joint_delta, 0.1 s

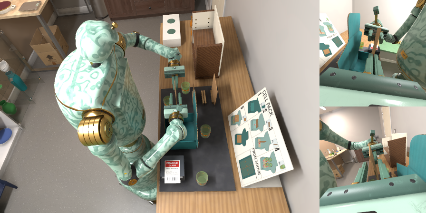R joints 9 15 -29 118 109 -67 -40, 319 54 290, 1 100 0, 100 -1 -1, 30. L joints 9 57 -27 119 144 -61 -63, 320 131 264, 1 -98 -20, -100 -1 -1, 2. Torso joints 490. Base. Camera 351 -621 1158, -10 57 -81, 99 1 -12

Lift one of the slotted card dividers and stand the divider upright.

R501501500499501501504470 L500500500500500500500498
